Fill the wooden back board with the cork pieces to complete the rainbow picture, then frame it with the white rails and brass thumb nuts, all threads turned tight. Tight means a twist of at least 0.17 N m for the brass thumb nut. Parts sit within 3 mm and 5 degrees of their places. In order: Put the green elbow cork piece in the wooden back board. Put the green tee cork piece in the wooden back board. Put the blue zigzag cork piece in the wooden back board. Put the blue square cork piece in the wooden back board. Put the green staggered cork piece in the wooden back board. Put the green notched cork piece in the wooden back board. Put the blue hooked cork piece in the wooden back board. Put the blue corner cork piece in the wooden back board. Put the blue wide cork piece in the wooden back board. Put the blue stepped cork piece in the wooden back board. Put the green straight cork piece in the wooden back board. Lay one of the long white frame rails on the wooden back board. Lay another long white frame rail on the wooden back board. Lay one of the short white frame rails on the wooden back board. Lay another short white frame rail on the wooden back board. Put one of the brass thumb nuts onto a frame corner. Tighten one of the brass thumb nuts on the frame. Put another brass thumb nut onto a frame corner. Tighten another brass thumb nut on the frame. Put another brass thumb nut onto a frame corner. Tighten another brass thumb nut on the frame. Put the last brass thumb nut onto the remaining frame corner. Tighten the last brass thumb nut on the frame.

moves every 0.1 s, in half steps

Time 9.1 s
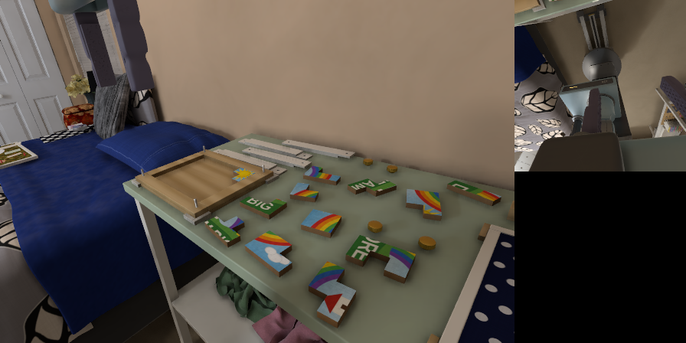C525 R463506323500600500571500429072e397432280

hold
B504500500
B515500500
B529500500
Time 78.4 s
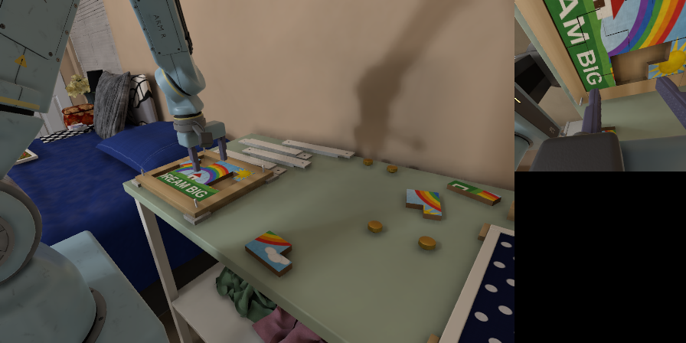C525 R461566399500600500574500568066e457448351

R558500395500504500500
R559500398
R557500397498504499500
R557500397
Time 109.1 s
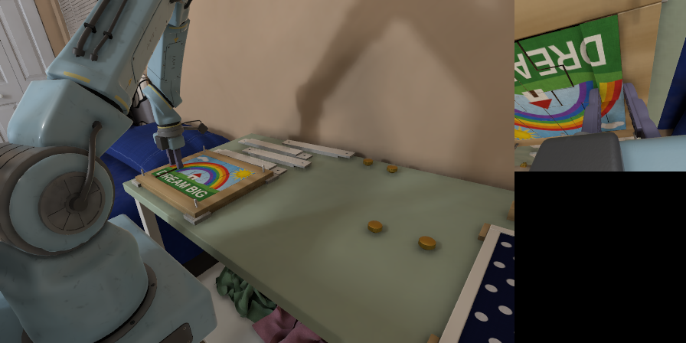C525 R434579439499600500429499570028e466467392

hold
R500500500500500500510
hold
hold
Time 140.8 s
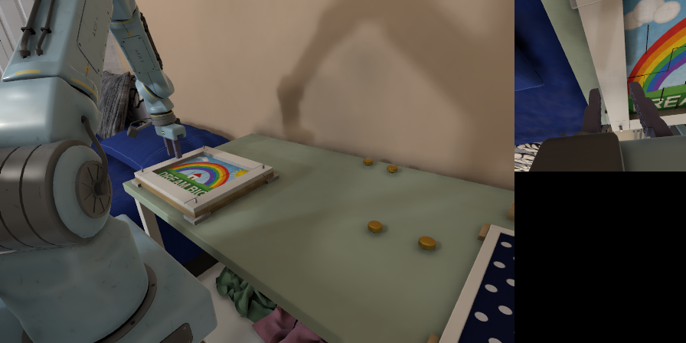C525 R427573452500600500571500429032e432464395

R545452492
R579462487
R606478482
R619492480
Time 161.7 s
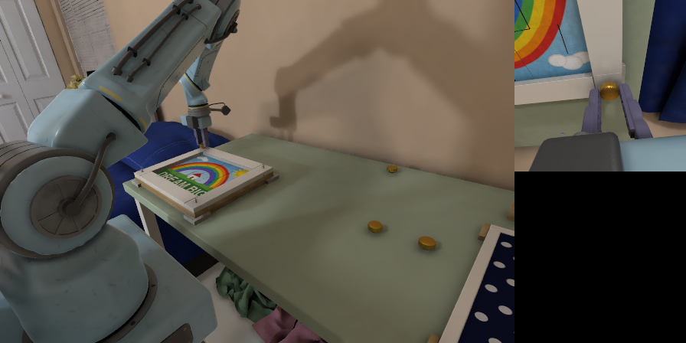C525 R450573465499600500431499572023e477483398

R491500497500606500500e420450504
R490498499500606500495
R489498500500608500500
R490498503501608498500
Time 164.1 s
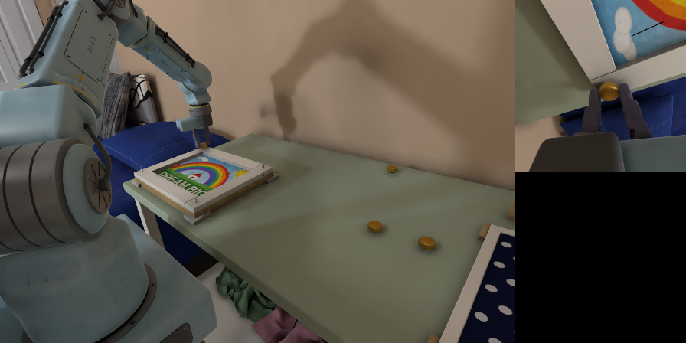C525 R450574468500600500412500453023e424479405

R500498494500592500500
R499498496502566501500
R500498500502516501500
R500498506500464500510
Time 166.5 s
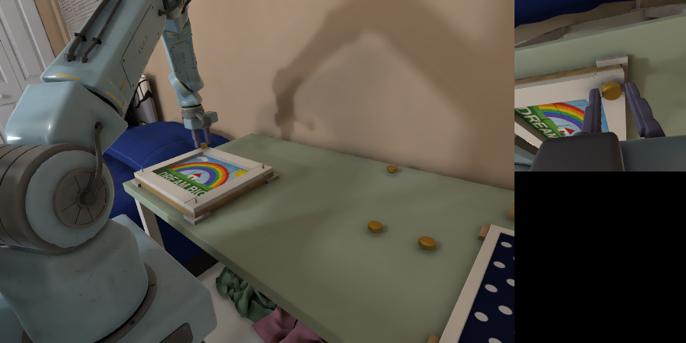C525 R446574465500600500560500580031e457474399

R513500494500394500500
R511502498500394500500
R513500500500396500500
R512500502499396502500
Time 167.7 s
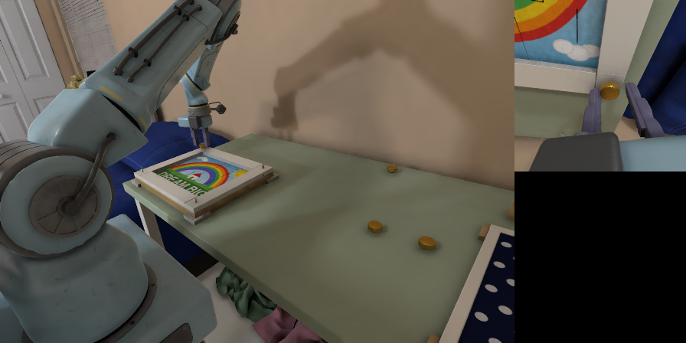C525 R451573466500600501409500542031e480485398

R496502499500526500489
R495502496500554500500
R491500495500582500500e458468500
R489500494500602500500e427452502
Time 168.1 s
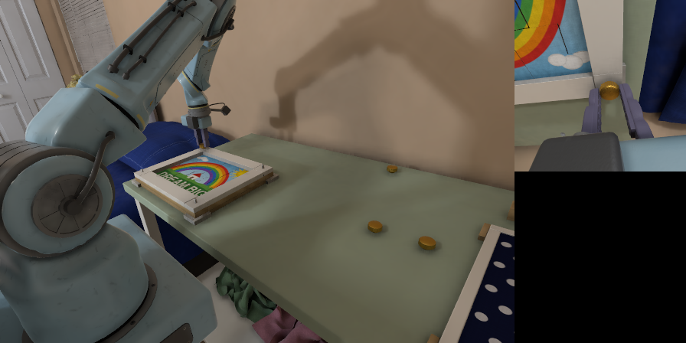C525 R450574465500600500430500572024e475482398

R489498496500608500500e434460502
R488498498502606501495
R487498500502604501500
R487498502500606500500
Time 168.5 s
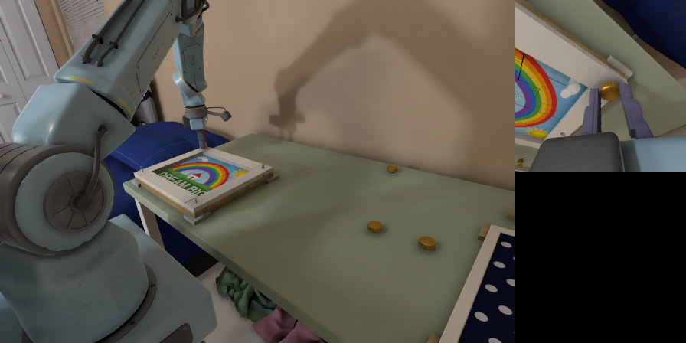C525 R448574465500600500504500600023e464476399

R488498504500606500500
R489498507500608500500
R490498509500610500500
R492498510500610500500
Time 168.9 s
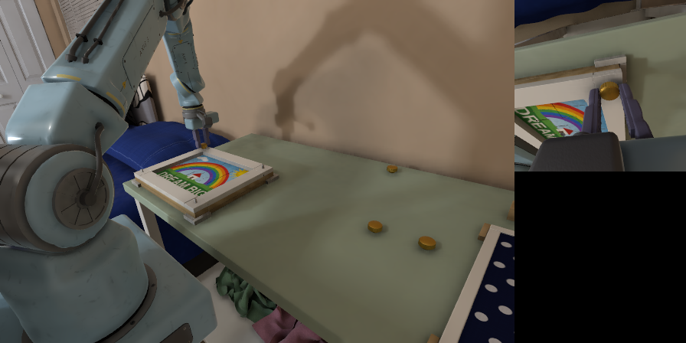C525 R446574465499600500568500573023e456474400

R494498511501610498500
R496498511501610498500
R500498511500610500500
R502498511500610500500
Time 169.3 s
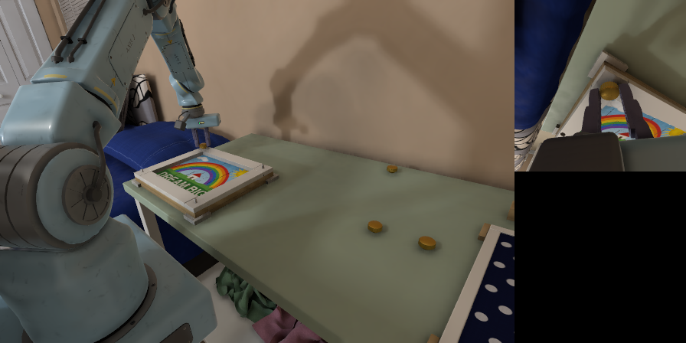C525 R445574468499600500599500487023e447474402

R505498510500610500500
R506498508500610500500
R508498507500610500500
R509498505500610500500
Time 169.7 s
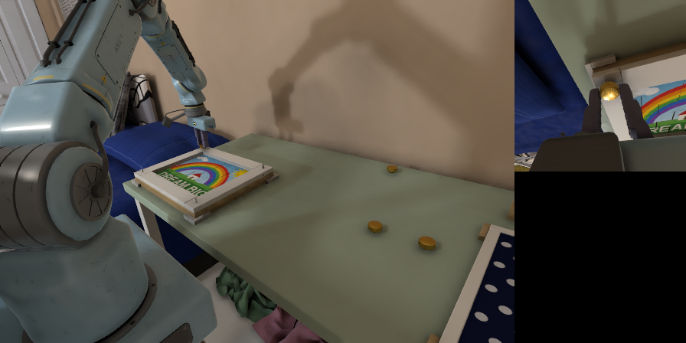C525 R446574470499600500557501418023e440475403

R509498503500610500500
R508498501498610499500
R509498499498608499500
R510498497500610500500
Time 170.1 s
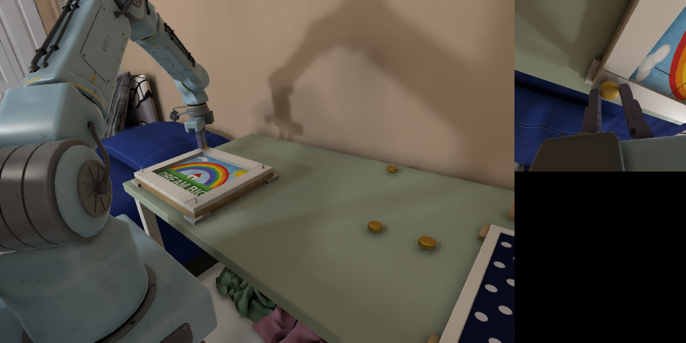C525 R448574470500600500478500403023e432477404

R508498494500610500500
R507500492500608500500
R506500489500610500500
R504500489500608500500
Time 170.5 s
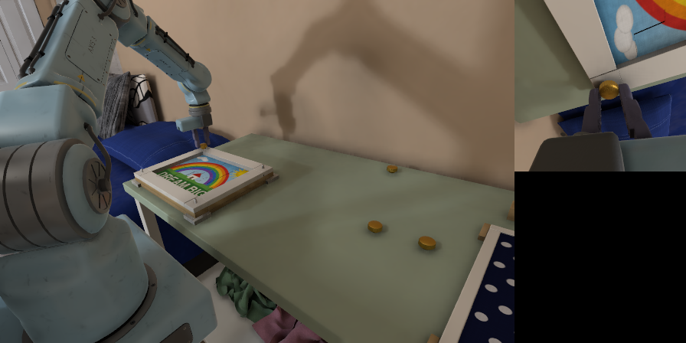C525 R450574469500600500418500442023e424479405

R501500490500594500500
R499498491500570500500
R499498497500522500500
R499500502500468500510
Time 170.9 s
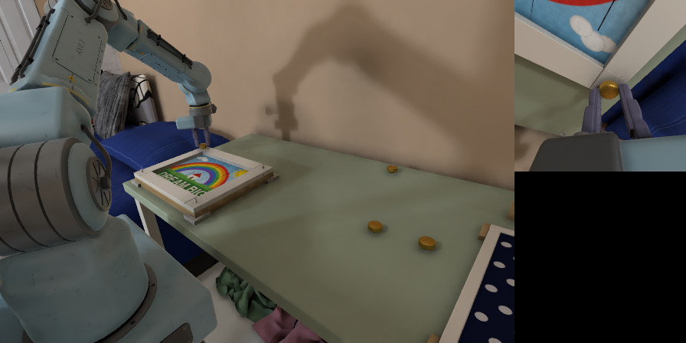C525 R451574467500600500400500500023e418481405

R500500506499426502508
R499500510498402499500
R495500513500392500500
R492500512500388500500
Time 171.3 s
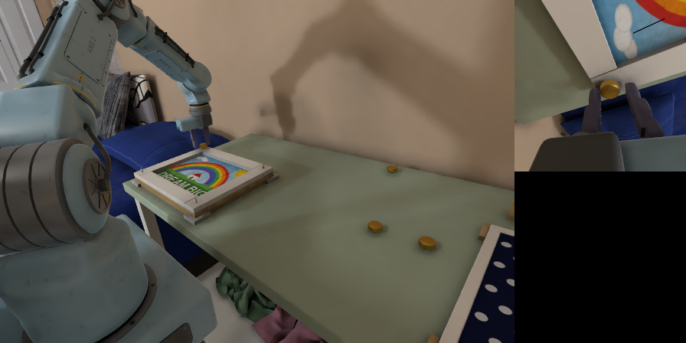C525 R450574470500600500423500436031e426478405

R493500508500390500500
R487498506500390500500
R489500502500390500500
R487500500500390500500
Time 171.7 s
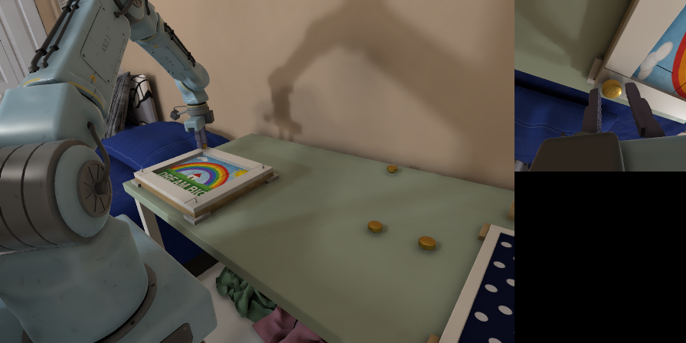C525 R448574471500600501496501400031e434477404

R486500497500390500500
R487500494500392500500
R490500492500392500500
R491500490500390500500
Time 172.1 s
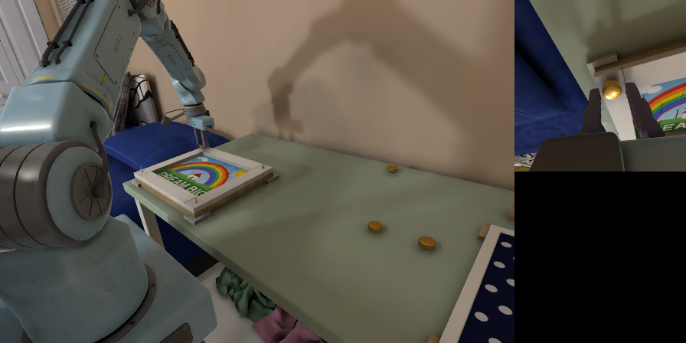C525 R445574470499600500571501430031e441475403

R493500489500390500500
R496500488500390500500
R498500487501390498500
R501500485501390498500
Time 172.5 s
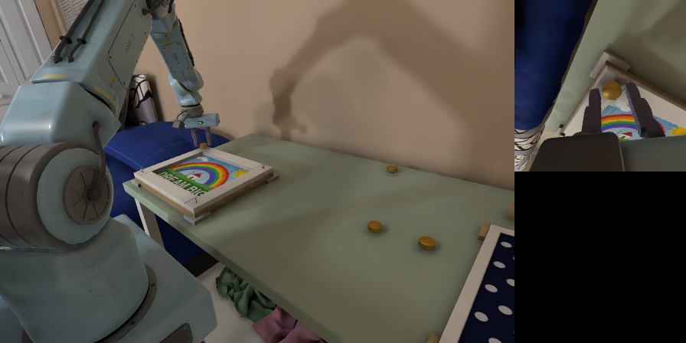C525 R444574467500600500600500506031e448473401

R505500487500390500500
R508500488500392500500
R510500491500390500500
R509500493500388500500
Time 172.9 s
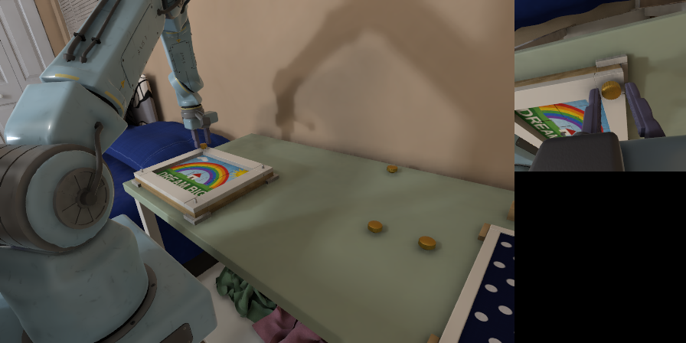C525 R446574465500600501562500578031e457473399

R511502493500394500500
R512502496500396500500
R513500500500396500500
R514500503500396500500
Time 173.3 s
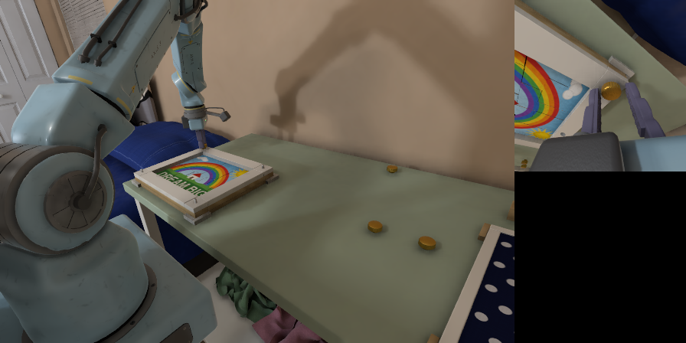C525 R448574464500600501486499599031e465476398

R511500504498394499500e552528497
R511502506497392501500e575548498
R509500510499404502500e564546499
R505500510502424501500e534530501
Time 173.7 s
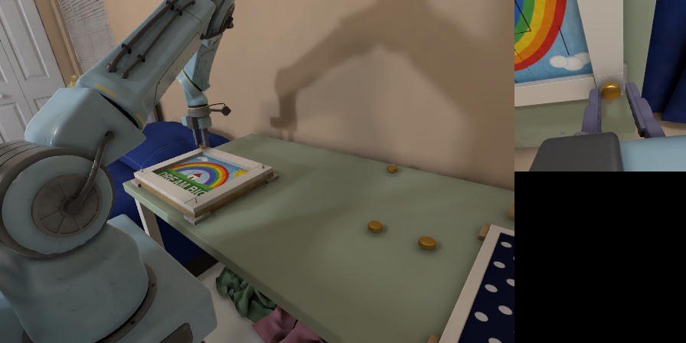C525 R451574465499600500425500566031e478484398

R498500506500452500500
hold
R499500502500496500500
hold
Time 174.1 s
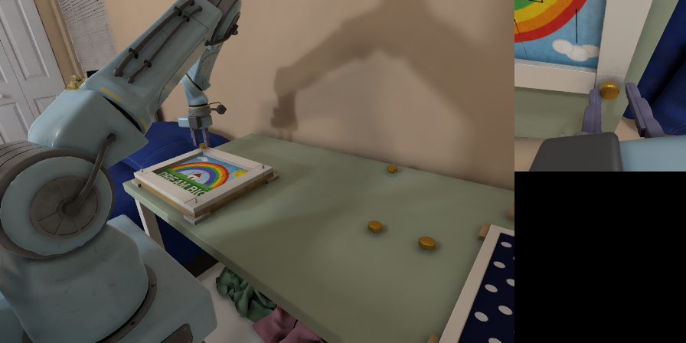C525 R451574466500600500409499542031e479485398

R500500500500500500469
R498500499500516500500
R495500496500542500500
R492502493500570500500e472476501
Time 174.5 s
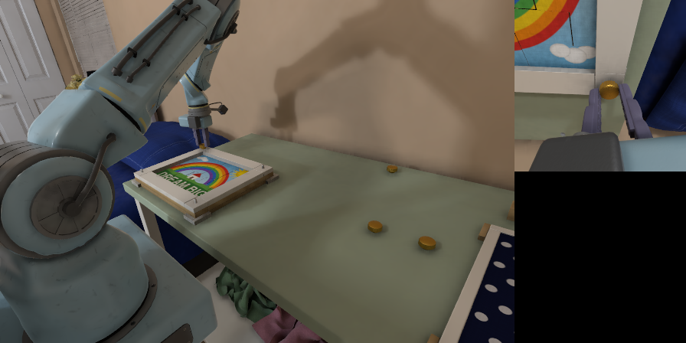C525 R451574466500600501416499555023e479485398

R490502492500594500500e440456502
R489500494500606500500e431456503
R489500496500608500500e444470502
R488500498500606500500
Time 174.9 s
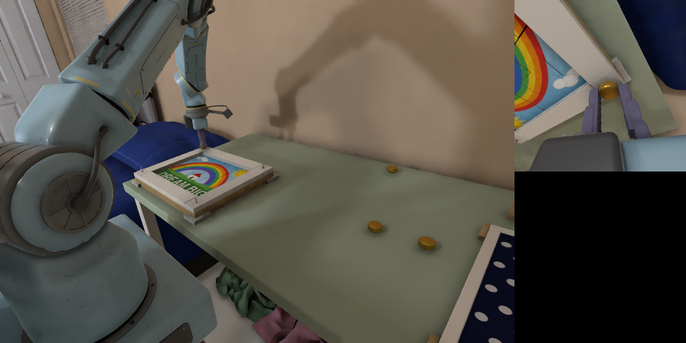C525 R449574465500600500476499597022e467477399

R487500500500604500500
R487500502500608500500
R488500504500610500500
R489500507500610500500
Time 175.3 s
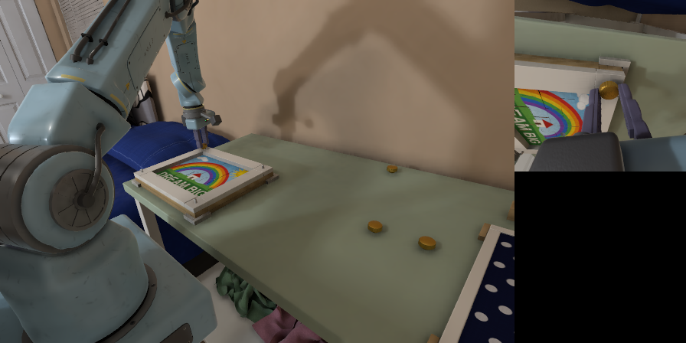C525 R447574465500600500553500585022e459474399

R490500509500612500500
R492500510500610500500
R494500511500612500500
R498500512500612500500
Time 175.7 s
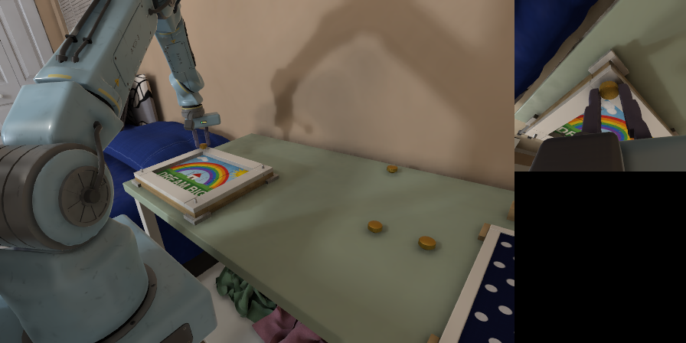C525 R445574466500600500596500527022e450473401

R500500511500610500500
R502500511500608500500
R503500510500610500500
R506500508500610500500
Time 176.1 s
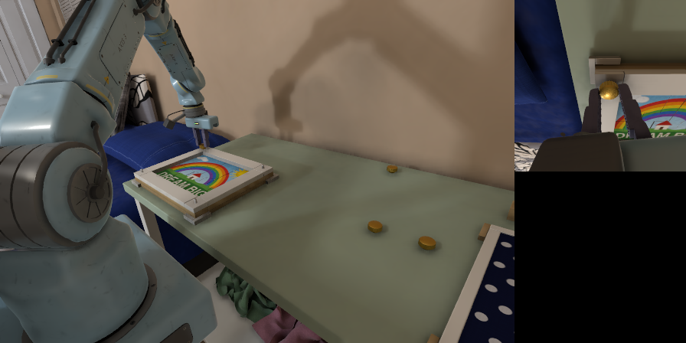C525 R446574469500600500578500438022e442474403

R508498507500610500500
R509498505500610500500
R509498503500610500500
R508498501500610500500
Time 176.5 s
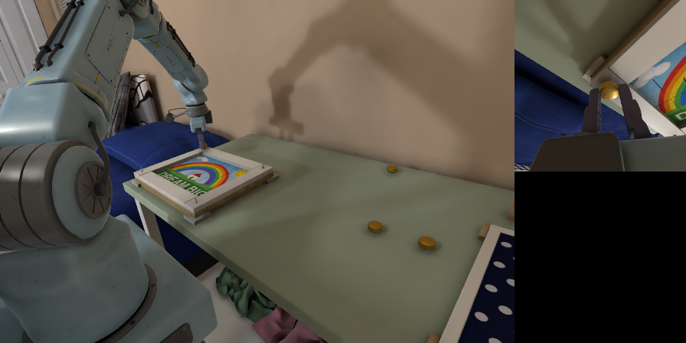C525 R448574470500600500506500400022e434476404

R510498497500610500500
R508498496500598500500
R498500499500462500500
hold
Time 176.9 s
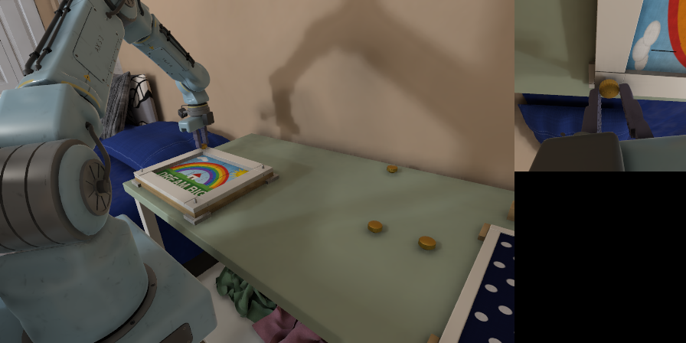C525 R448574470500600501464501407024e430477404

hold
hold
hold
R500504500500514500500
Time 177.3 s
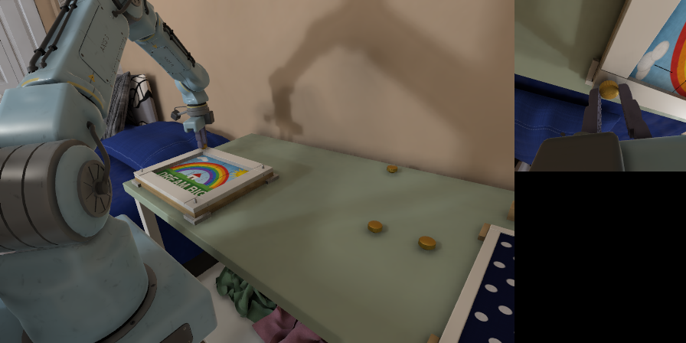C525 R448574470500600500482500402022e432476404

R503506499498530499500
R503506499498536499500
R503504497500536500500
R503504497500528500500
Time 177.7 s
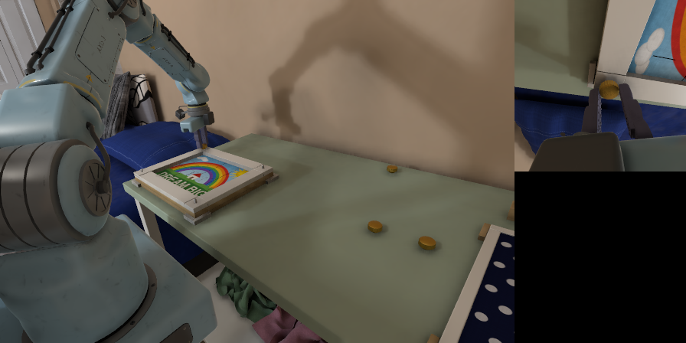C525 R449574470500600500462500407023e430477405

R503504497500520500500
R501504498500516500500
R501504498500514500500
R501504498500512500500
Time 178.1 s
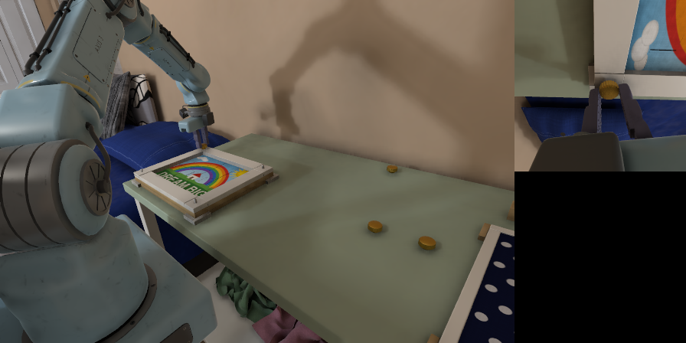C525 R449574470500600500449500414023e429478405

R503504499500514500500
R503504497500524500500
R503504497500532500500
R503502497498536499500
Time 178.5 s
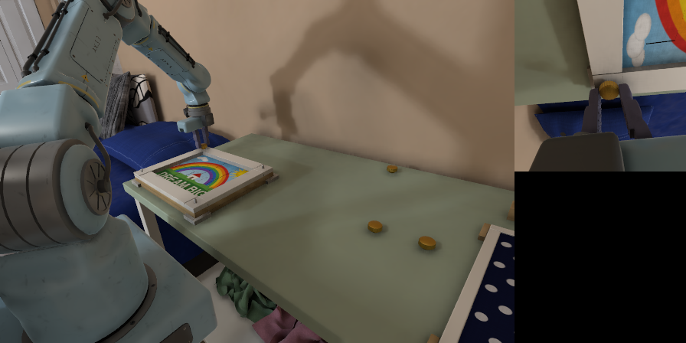C525 R449575469500600500435500424023e427478405

R501502496498538499500
R501502496500530500500
R501502496500518500500
R501502496500514500500
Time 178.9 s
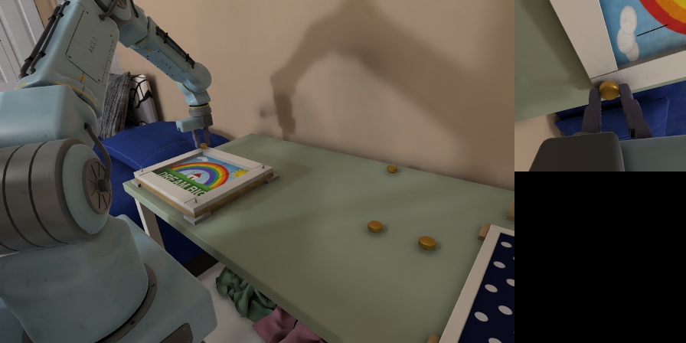C525 R450575469500600500420500440023e425479405

R499502497500512500500
R499502497500512500500
R499502497500516500500
R501502496500524500500
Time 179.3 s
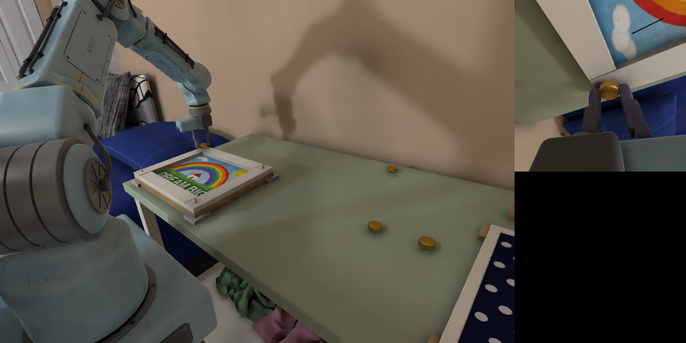C525 R450575469500600500415500447023e424479405

R499502496499530502500
R499502497499522502500
hold
hold
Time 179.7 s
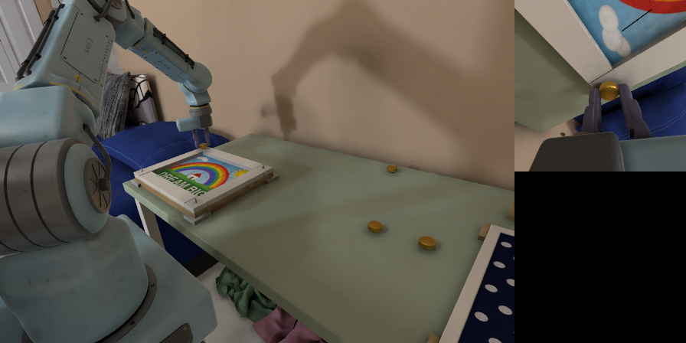C525 R450575468500600500408500462023e423479405

R499502497500512500500
R499502497500528500500
R499502496500534500500
R499502496500534500500
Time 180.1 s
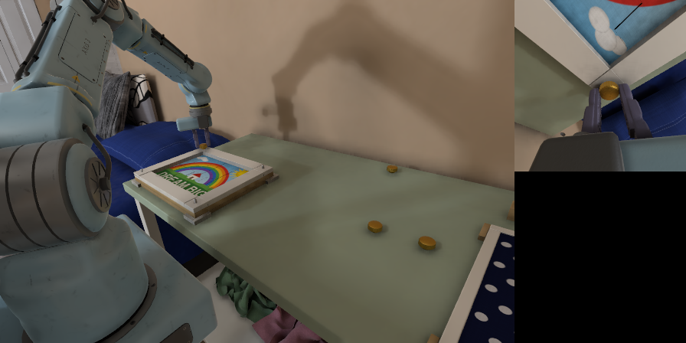C525 R450575468500600500404500474023e421480405

R499500502500494500500
hold
hold
hold
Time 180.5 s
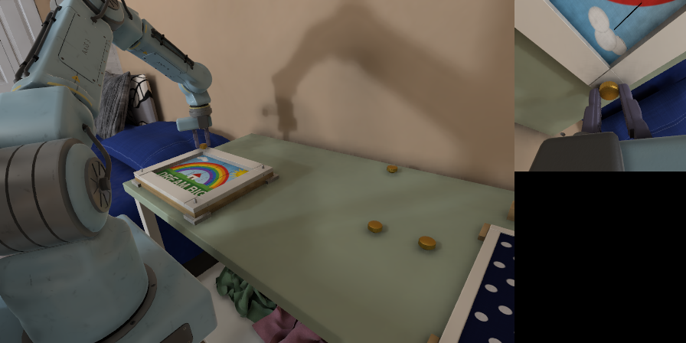C525 R450575468500600500403500474023e421480405

hold
R502498501500500500510
R502494501500500500508
R504480499500498500500
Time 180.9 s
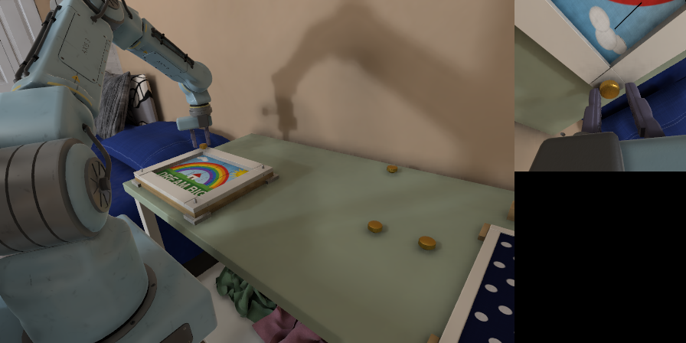C525 R451574468500600500403500474031e421480405

R508466496500494500500
R530462487500488500500
R555468477500482500500
R581480467500472500500
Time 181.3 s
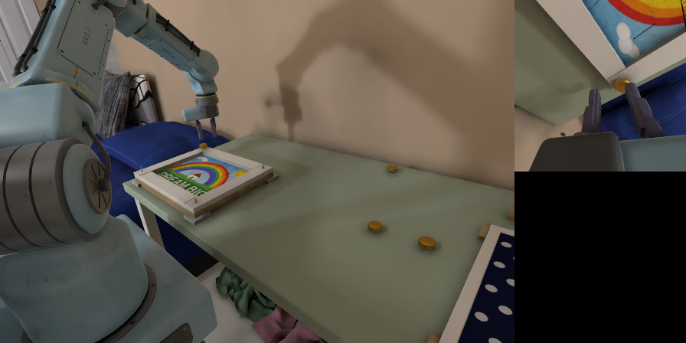C525 R457567466500600500406500465031e426474402

R597490460500462500500
R609498455500456500500
R609500453500452500500
R609502453498448499500
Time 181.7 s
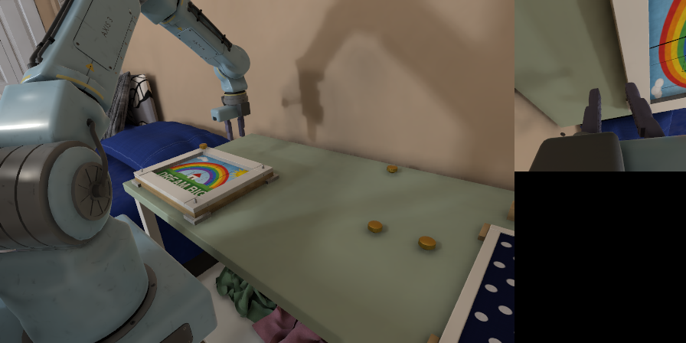C525 R483566455500600500426500433031e442470399

R609500453500442500500
R609500455500440500500
R613500455500438500500
R611500456500438500500
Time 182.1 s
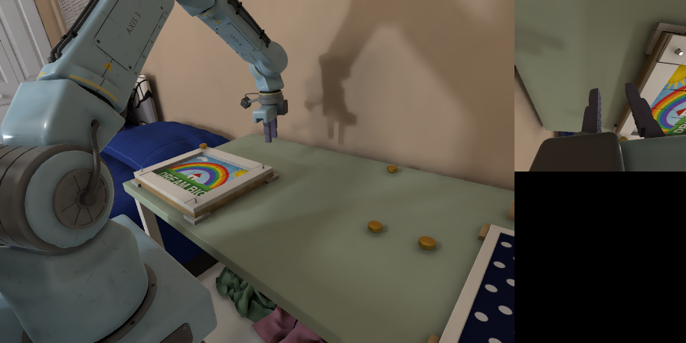C525 R508566445500600500463500407031e462468394

R609500453500438500500
R609500453500436500500
R611502454500436500500
R609502455501438498500
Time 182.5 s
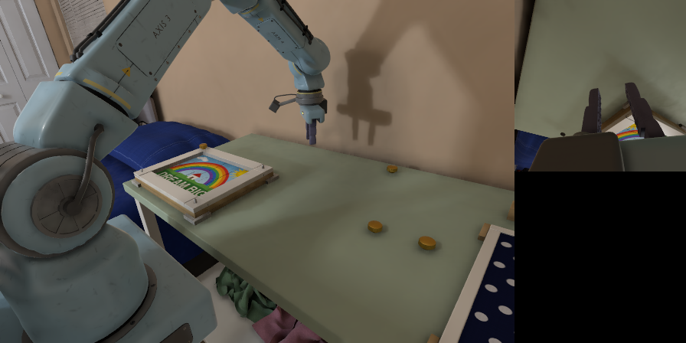C525 R532566435500600500510500401031e481471387

R609500455501440498500
R609500453500444500500
R609500455500448500500
R606504457500454500500
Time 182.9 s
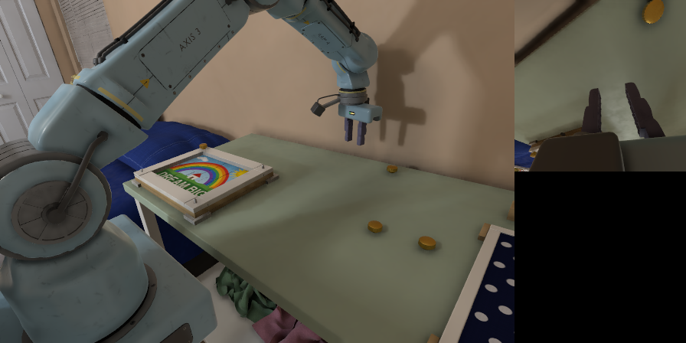C525 R557566425500600500549500413031e498478379

R599510460500460500500
R586520466501468498500
R564528474501476498500
R541534485500482500500
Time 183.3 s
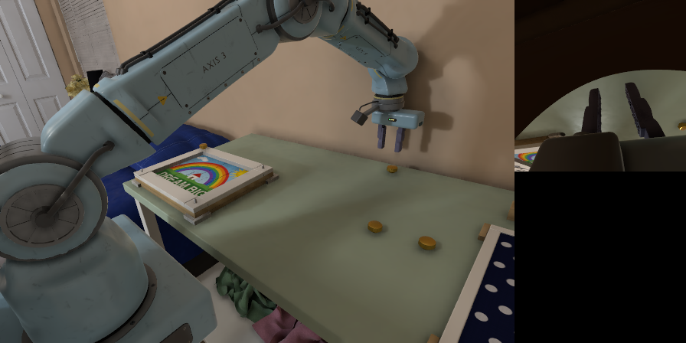C525 R574571418500600500568500426031e510489374

R522534493500488500500
R507520498
hold
hold
hold
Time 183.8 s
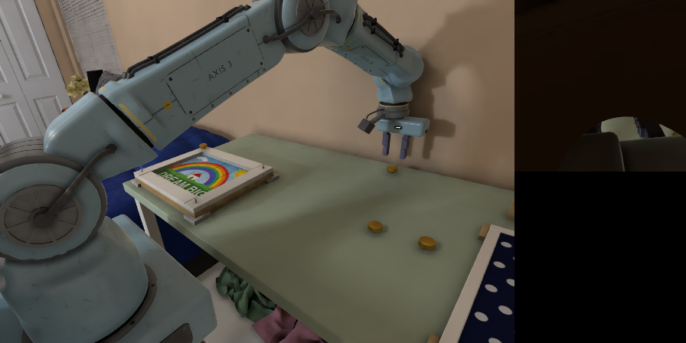C525 R575574418500600500570500429031e513494373

R500512500
R498524499
R498532499
R498530499
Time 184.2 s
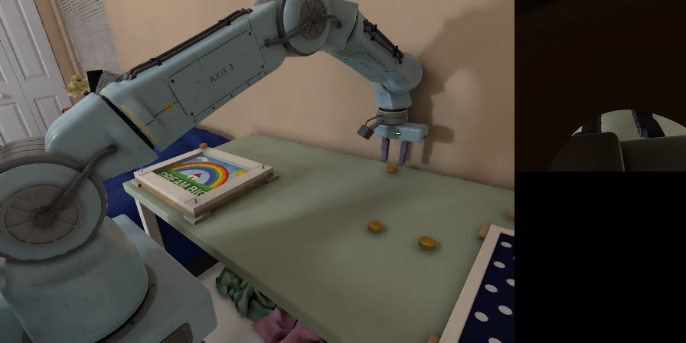C525 R575578418500600500570500429031e513495374

R501524498
R500518500
R500512500
R500506500500500500487
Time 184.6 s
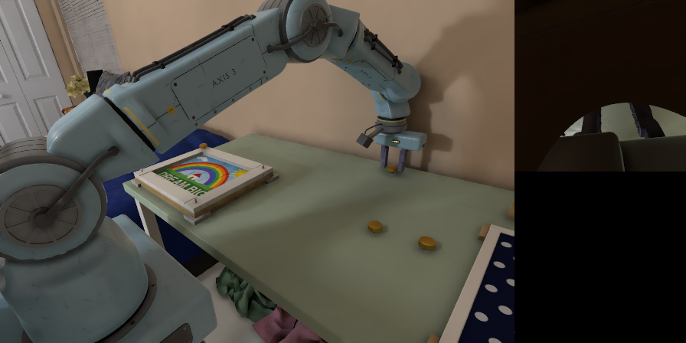C525 R575583418500600500570500429031e514497374

hold
R503500499
hold
hold
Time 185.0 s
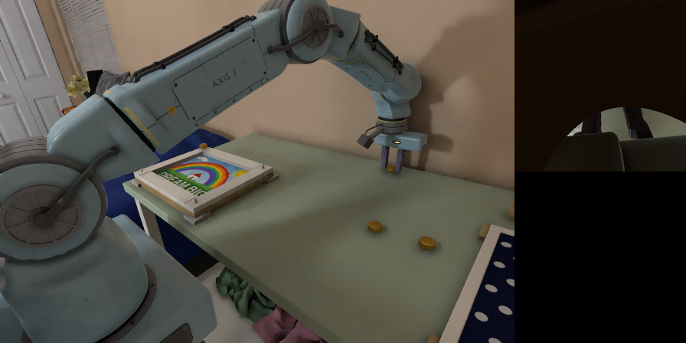C525 R575583417500600500570500429023e514498374

R500500500500500500492
hold
hold
hold
R500482500
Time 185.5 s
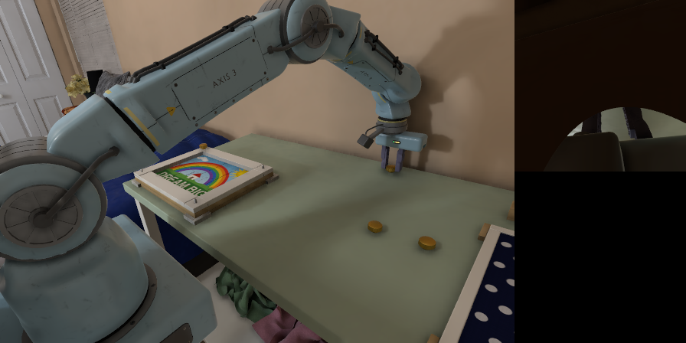C525 R575583417500600500570500429023e514498374

R496464499500496500500
R481444500500482500500
R462436499500464500500
R432442500498446499500
